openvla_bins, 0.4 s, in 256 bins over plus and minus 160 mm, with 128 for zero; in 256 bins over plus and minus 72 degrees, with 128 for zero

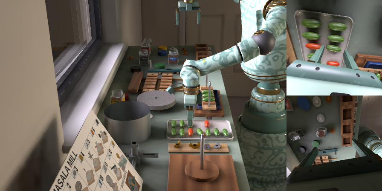R 260 -423 2260, 4 92 39, 100 -4 1, 110. L 195 96 1605, 3 91 41, 20 -41 89, 61. Base. Camera 774, -4 -92 -40

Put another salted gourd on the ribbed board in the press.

128 128 128 128 128 128 255 128 136 132 128 128 128 142 128 128 128
